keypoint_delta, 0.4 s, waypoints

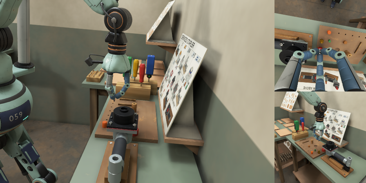R -57 288 682, -1 100 0, 40 0 92, 5, tips 0 -12 146, 9 5 146, -8 4 146. Base. Camera 466, 3 37 93, 100 -8 0

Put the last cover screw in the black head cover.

R505502445505500502497500494t500509496i490493494m510494494 B499500500
